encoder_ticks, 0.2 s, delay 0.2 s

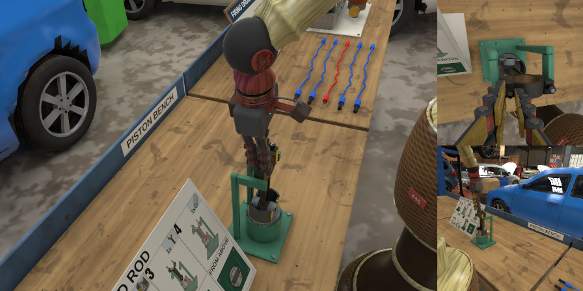R joints 1 18 29 78 -9 63 46, 618 -46 292, -14 -14 -98, -66 -72 20, 13. Torso joints 303. Base. Camera 845 473 814, -20 -73 -65, -95 30 -5
2058,2248,2378,2941,1948,2765,2576,13,303,0,0,2048

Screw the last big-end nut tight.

2053,2247,2387,2930,1942,2769,3135,5,303,0,0,2048
